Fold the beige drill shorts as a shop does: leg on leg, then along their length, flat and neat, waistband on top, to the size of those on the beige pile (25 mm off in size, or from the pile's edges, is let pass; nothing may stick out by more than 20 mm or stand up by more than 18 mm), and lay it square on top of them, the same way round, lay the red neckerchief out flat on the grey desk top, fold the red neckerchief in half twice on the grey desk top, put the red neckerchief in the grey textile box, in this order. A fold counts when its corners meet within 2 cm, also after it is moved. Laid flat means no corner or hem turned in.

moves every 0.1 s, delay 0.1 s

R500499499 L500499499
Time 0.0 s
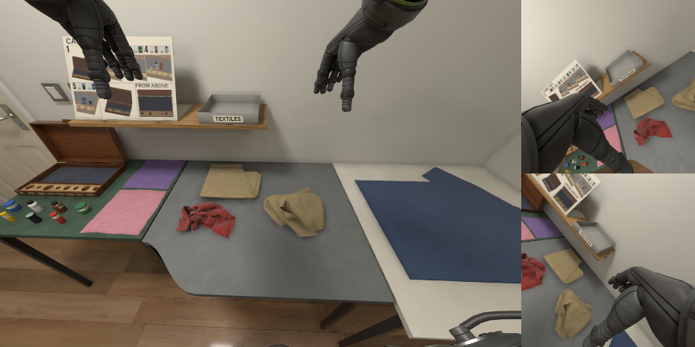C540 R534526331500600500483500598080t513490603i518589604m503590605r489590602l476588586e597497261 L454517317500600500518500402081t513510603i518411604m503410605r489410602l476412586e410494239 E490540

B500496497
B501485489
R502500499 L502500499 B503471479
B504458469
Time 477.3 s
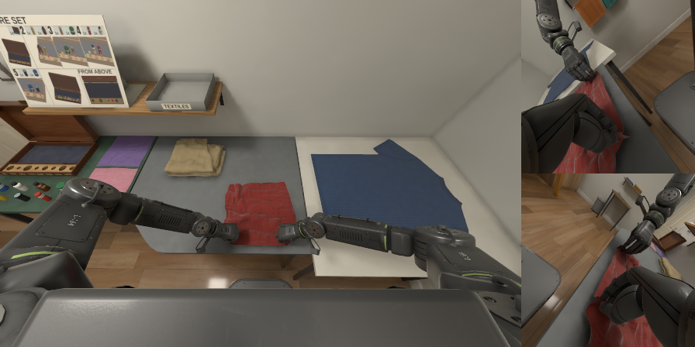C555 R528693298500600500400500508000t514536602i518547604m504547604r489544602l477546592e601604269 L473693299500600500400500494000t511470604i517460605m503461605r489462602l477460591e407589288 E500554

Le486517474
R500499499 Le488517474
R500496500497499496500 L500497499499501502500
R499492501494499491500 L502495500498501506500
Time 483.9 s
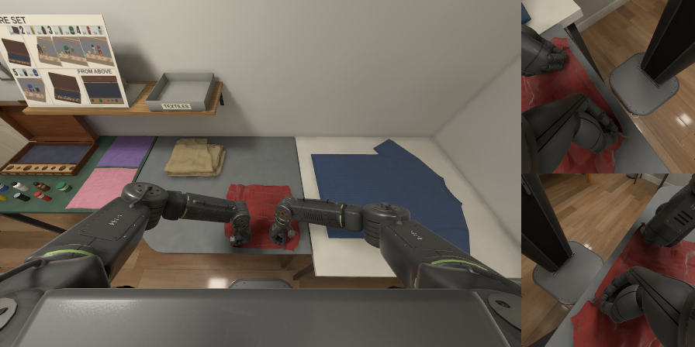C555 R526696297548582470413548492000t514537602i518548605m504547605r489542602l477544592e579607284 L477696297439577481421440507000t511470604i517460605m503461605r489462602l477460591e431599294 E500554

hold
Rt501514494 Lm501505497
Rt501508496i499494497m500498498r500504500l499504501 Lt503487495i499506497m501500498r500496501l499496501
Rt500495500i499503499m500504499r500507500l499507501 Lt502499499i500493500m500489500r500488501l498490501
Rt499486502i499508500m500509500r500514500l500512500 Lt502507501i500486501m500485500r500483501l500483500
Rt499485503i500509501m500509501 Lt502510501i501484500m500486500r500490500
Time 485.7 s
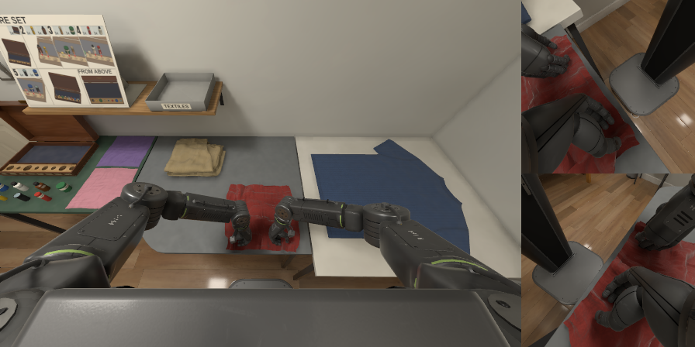C555 R526695297548583470413548492022t513522604i518556605m503557605r490557602l477558592e579607284 L477695297440577481421440507022t513478604i518444605m503443605r489443602l477441592e431599294 E500554

R506477497r500500501 L491478497500499500500m500500501
R507477496501501502500r500499500 L490477497m500502499
R508477496502501503500r500498499 L489478497501498498500m500502499
R510478496503502504500e524486498 L488478497502498496500e476483500
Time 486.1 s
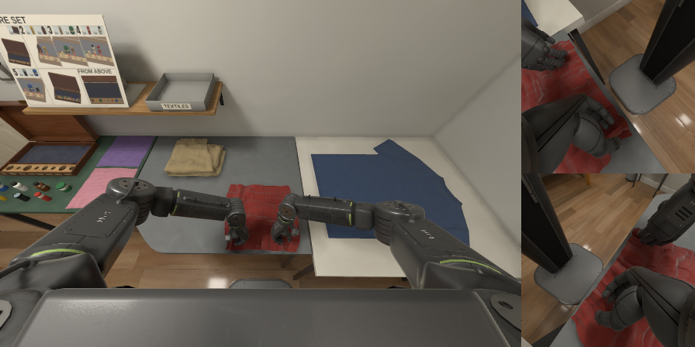C555 R529687296546584471411546494022t513522604i518556605m503557605r490558602l477558592e587603284 L473687296440578480420440506022t513478604i518444605m503443605r489443602l477441592e423594295 E500554

R512478496504503505500 L487478497504496493500
R513479495506505506500 L487479496504496492500
R514480495508506508500 L486480496506494489500
R515482495509507509500 L486481496507494487500
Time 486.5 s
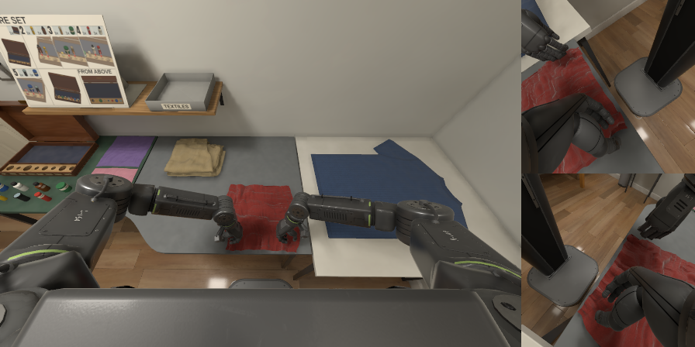C555 R532681295540588474409541500022t513522604i518556605m503557605r490557602l477558592e594599282 L469681295448583482415447500022t513478604i518444605m503443605r489443602l477441592e415589294 E500554

R516484495510507510500 L486483497508493485500
R516486495511508511500 L487486497509492483500
R517489495512509512500 L487489497510491482500
R517492495512509512500 L487491496510491482500
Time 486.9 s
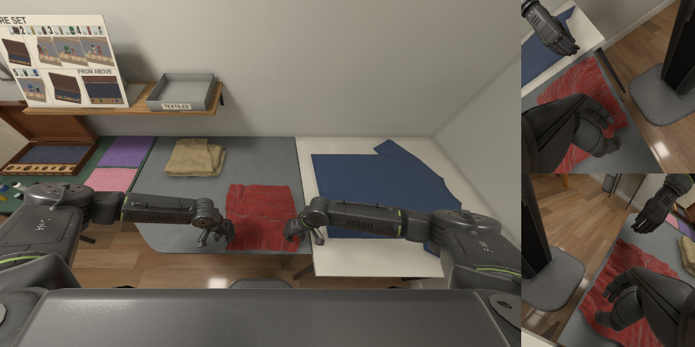C555 R537675294526595483405528513022t513522604i518556605m503557605r490557602l477558592e607594274 L465675295466593487407464488022t513478604i518444605m503443605r489443602l477441592e401585286 E500554

R516494496512509512500 L489494497510492482500
R515496496512508511500 L490496497509493483500
R510498497508505508500 L493498498506495488500
R505499498504503504500
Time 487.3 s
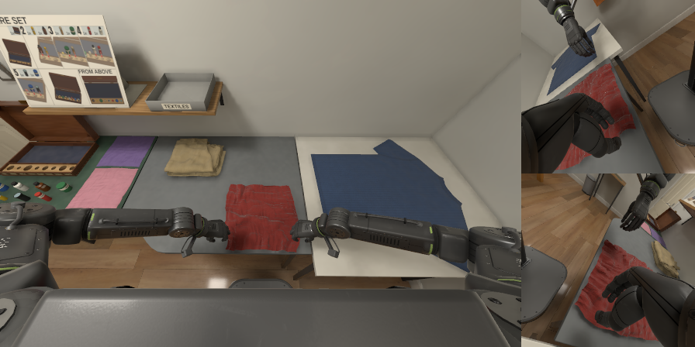C554 R543673294510599497404511527022t513522604i518556605m503557605r490557602l477559592e617589262 L462673295489599496404488475022t513478604i518444605m503443605r489443602l477441592e388582272 E500554

hold
hold
hold
R499495511501500500500t500502500i500498500m500498500r500498500l500497500 L501495511501500500500t500498500i500502500m500503500r500502500l500503500
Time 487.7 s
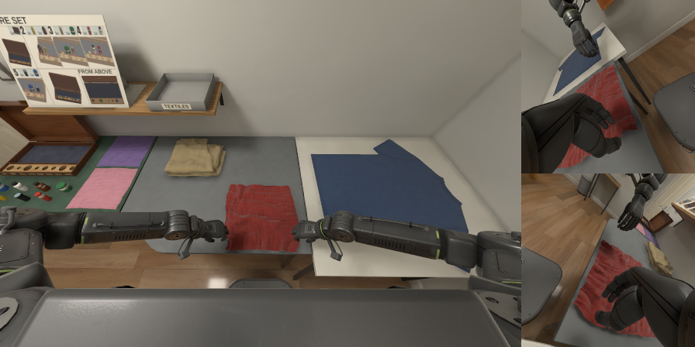C555 R543673294509600497404509528022t513522604i518556605m503557605r490557602l477559592e618589261 L462673294491600497404490474022t513478604i518444605m503443605r489443602l477441592e388582271 E500554

R497491524502500501500t500504500i500496500m500495500r500496500l500495500 L503490524503500499500t500496500i500504500m500505500r500505500l500505500
R496486536503499501500r500496500l500495500 L504486537i500504500m500505500l500505500
R495485541503499502500t500503500i500496500m500495500r500496500l500495500 L505485543503500498500t500497500i500505500m500505500r500505500l500505500
R495483545504500502500t500503500i500496500m500495500r500496500l500495500 L506483546504500498500t500497500i500505500m500505500r500505500l500505500e511484526
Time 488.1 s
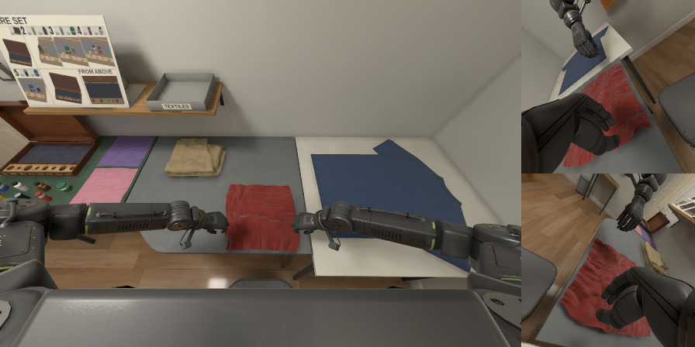C555 R542670305508600500404508527013t513526604i518552605m503552605r490553602l477553592e616588266 L463670306492600499404492474013t513474604i518448605m503449605r489448602l477447592e390579277 E500554

R494482547504500502500t500503500i500496500m500495500r500496500l500495500 L506482548505500498500t500497500i500505500m500505500r500505500l500505500e512483526
R494480549505500502500t500503500i500496500m500495500r500496500l500495500 L505481550505500498500t500497500i500505500m500505500r500505500l500505500e514485525
R494480550505500502500t500503500i500496500m500495500r500496500l500495500 L505480552504500498500t499497500i500505500m500505500r500505500l500505500
R494480551504500502500t500503500i500496500m500495500r500496500l500496500 L506480553504500498500t499497501i500505500m500505500r500505500l500505500
